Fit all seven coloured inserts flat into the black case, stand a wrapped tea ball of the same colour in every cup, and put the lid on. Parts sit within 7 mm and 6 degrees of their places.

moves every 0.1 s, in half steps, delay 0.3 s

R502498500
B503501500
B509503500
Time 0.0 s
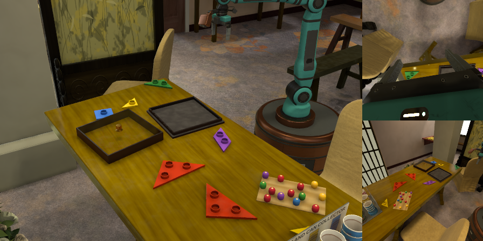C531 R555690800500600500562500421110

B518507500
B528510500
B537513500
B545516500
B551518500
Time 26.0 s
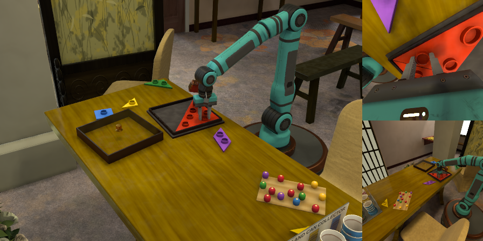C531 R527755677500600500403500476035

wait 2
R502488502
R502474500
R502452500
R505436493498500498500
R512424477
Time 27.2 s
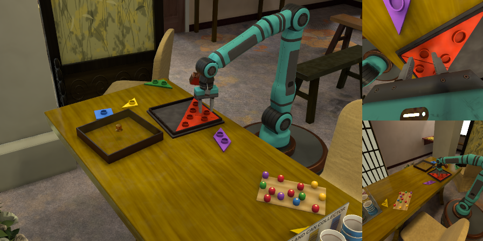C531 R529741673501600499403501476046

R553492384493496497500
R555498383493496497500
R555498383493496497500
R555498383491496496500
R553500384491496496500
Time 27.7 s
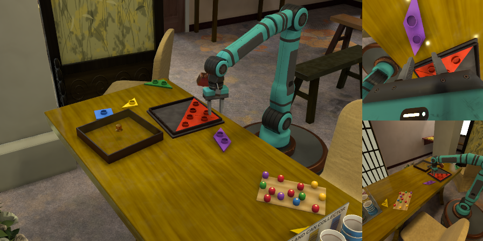C531 R540732649503600495404501473046

R553500382493496497500
R553500382493496497500
R553498382493496497500
R553498384491496498500
R553498384491494498500
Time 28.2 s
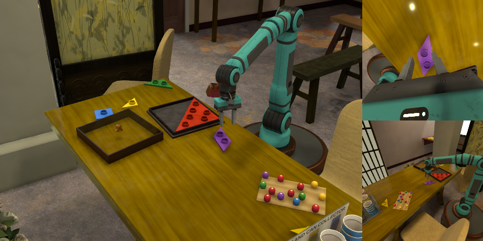C531 R552732622505599491405502470046

R553500384
R553500384493496497500
R553500384493496495500
R553498384491496496500
R551498384491496498500
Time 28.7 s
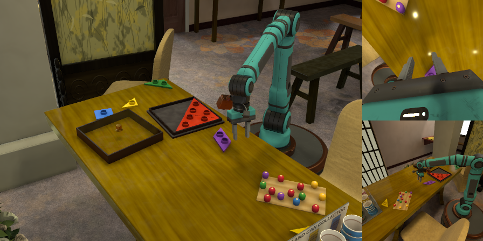C531 R563732595506599487406502466046

R551498384491496498500
R551498386493496497500
R551498386493496497500
R553498386493496497500
R551498384493496497500
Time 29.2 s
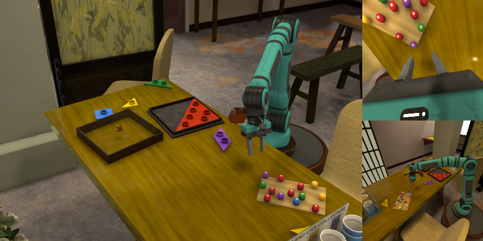C531 R575732568509598482407502463046

R551498384493496497500
R551498386491496498500
R553496386491496498500
R553496386491496498500
R551496386493496497500
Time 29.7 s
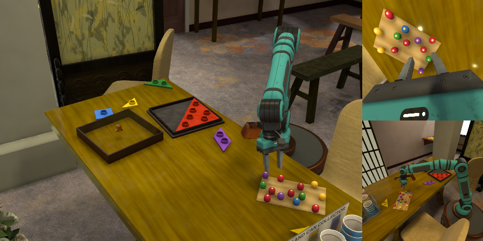C531 R587732541511597479408502460046

R551498386493496497500
R551496386491496498500
R550496390492496500500
R545496404492496500500
R536500424494496499500
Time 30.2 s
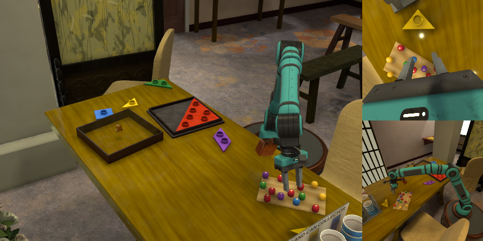C531 R599732514513596475410501457046

R523510453
R512522475
R505540493498500498500
R502550500
R501558504
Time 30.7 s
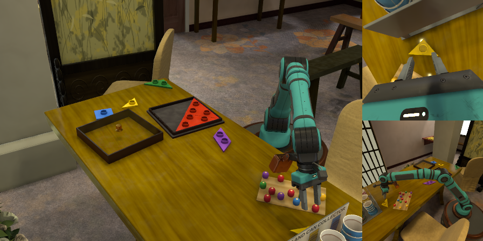C531 R608733493515595471411500455046

R500556502
R500546502
R500532502
R501514504
hold
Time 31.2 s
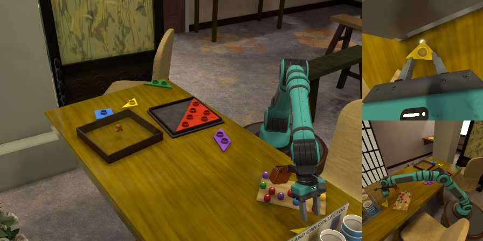C531 R609745492515594470411500454046

hold
hold
R498498502
hold
hold
R499496504
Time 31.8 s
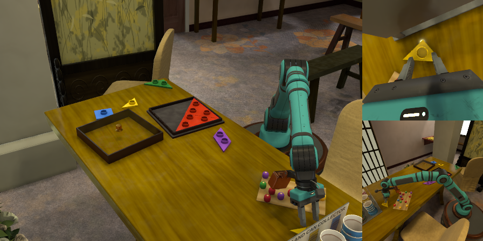C531 R609749492515594470411500455046

hold
hold
hold
R502506500
R506514497
R507522495
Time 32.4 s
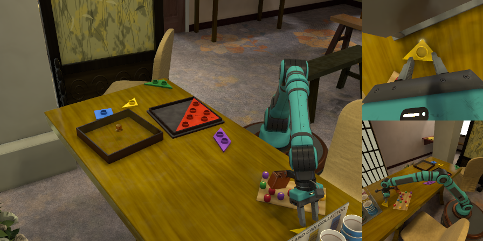C531 R608749492515594470411500455046

R507524493
R505522493
R503518495
R504512497
R502506500
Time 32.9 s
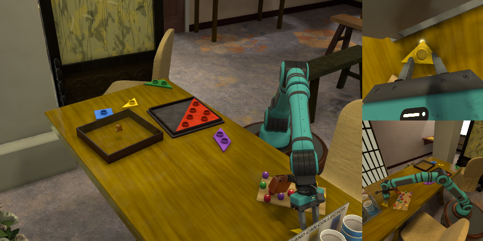C531 R609754491515594470411500455046

hold
R500498502
R500496502500500500483
hold
hold
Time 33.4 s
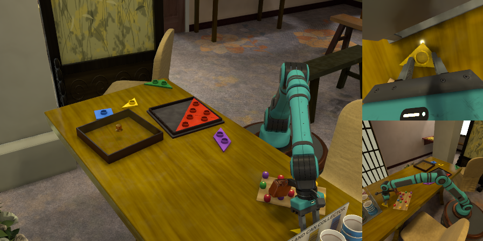C531 R610757490515594470411500455046

hold
R500490502500500500492
R500476502
R501456504
R501434504
R500418502
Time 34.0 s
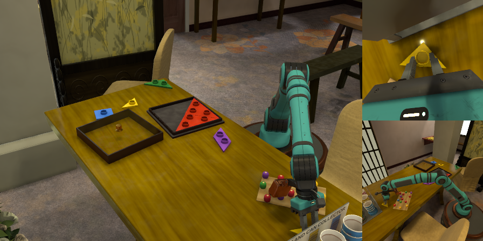C531 R610757490515594470411500455034

R500408502
R500412502
R501422504
R494444513498498500500
R487466529
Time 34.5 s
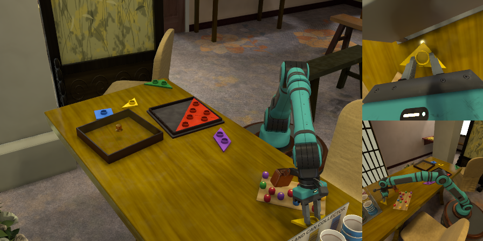C531 R610743490515594471411500455034

R474484556500496500500
R463492584
R451494607500496500500
R446494620500496500500
R446496622
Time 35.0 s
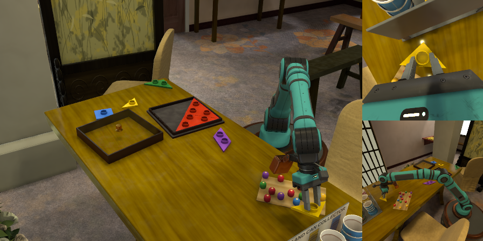C531 R608732494516594470412500453034

R446498622502496502500
R446498622
R444496623502496502500
R444496623500496500500
R444496623500494500500
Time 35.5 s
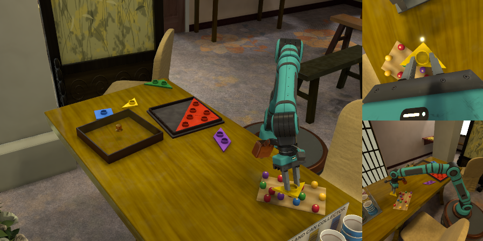C531 R596732520517594470413500451034

R444496623
R444496623502496502500
R446496622502496502500
R446496622
R444496623500496500500
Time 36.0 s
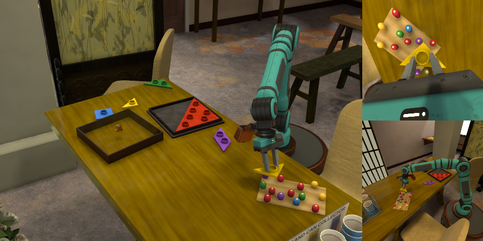C531 R583732548518594471415500448034

R444496623500496500500
R444498623500494500500
R446498622
R446498622502496502500
R446496622502496502500
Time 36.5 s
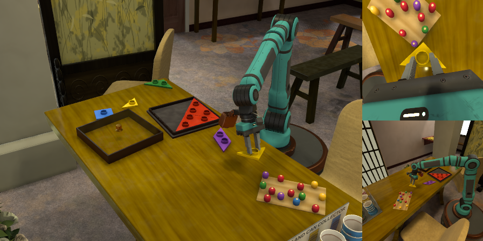C531 R571732575519594471416500445034

R444496623502496502500
R444496623500496500500
R444498623500496500500
R444498623502496502500
R444498621502496502500
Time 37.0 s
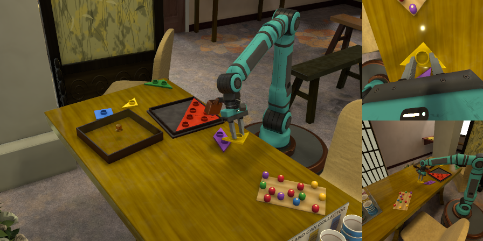C531 R558732603519594472419500442034

R444498621502496502500
R444496621500496500500
R444498623502496500500
R444498623502496502500
R444498621502496502500
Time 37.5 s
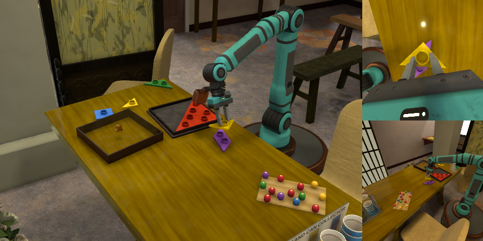C531 R546732631520594473420500439034

R444496621502496502500
R444498621502496500500
R444498623502494500500
R444498623
R444498621500496502500
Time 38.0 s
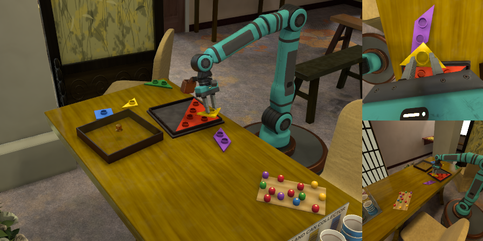C531 R533732658521594474422500437034

R444498621502496502500
R444498621502494502500
R444498621
R444498621500496500500
R446498620502496500500
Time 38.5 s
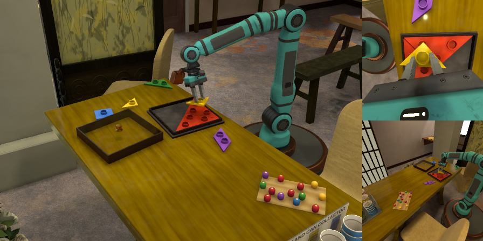C531 R520732686522594474425499434034

R450502611502496500500
R457506594502496502500
R470520567
R483534538
R493548516502498500500
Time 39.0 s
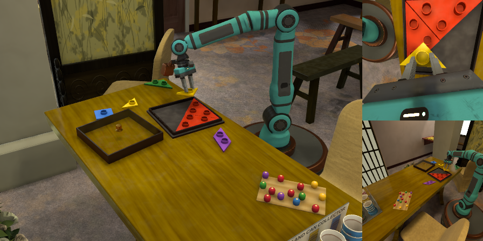C531 R508732713523594475427500432034

R499554504
R500550500
R502538500
R502524500
hold
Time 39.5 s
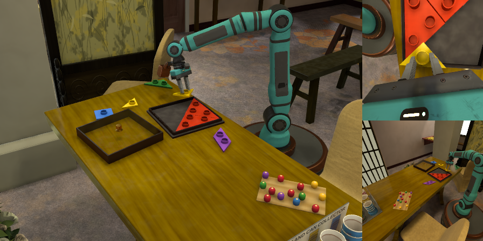C531 R504741723524594476428500430034

hold
hold
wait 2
R504496499
R506496497
hold
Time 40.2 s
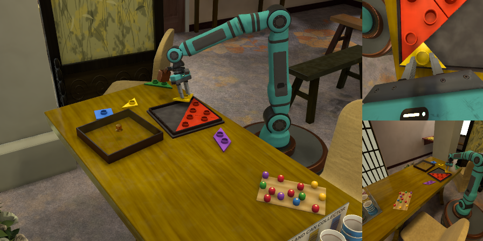C531 R504746723523594476428500430034

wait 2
R500502500500500502500
R500508500501500504500
R500516502
R500518502
R502520500
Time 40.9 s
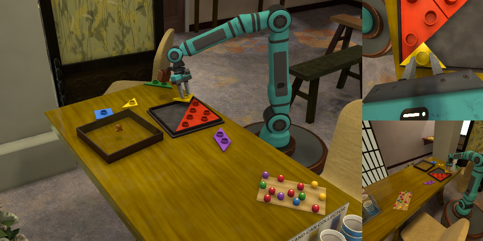C531 R504746722523594476428500430034

R502520500
R504518501
R505512503
R507506503
R509502502
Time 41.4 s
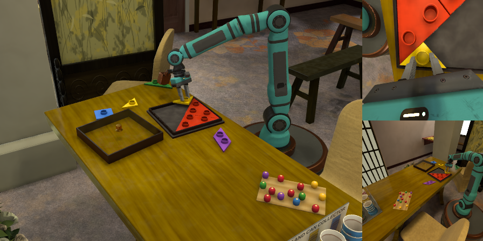C531 R504751722522595477428499430034

R507502503
R504502501
R504502501
R504502499500500500512
hold
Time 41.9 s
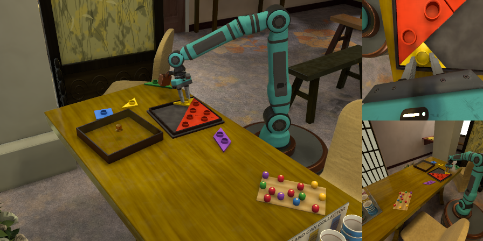C531 R504753723521595477428499430034

hold
hold
R502496500
R502488500
R502478500
R502464502
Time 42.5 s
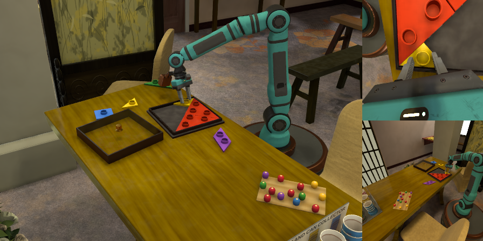C531 R505754723522595477428499430046

R499454504
R489448518504504501500
R477448537507506503500
R461458561509508504500
R448468581511510506500
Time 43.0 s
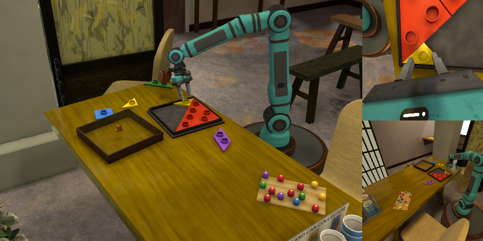C531 R504748724522595477428499431046

R437482596511512506500
R434492600512512508500
R432498603512512508500
R433498605512512508500
R433500605512512508500
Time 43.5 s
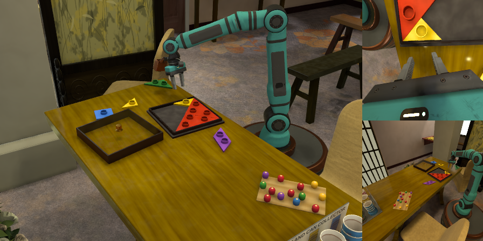C531 R493740740516597482423501436046

R433500605512512508500
R432504603512512508500
R433510605512512508500
R432524603512512508500
R434534600510512510500
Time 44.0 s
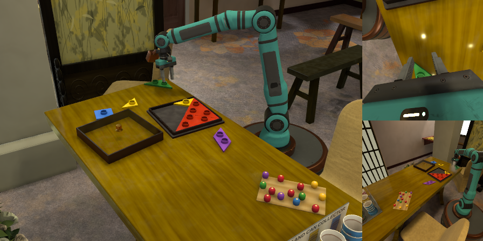C531 R478741764510599489417502444046

R440542591510512510500
R450540577510510508500
R467536551507508507500
R481526528505504505500
R494512511
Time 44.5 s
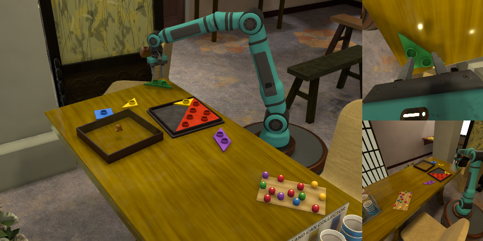C531 R463747786503600496412501453046

hold
hold
hold
R502508502502502500500
R500518502
R500526502
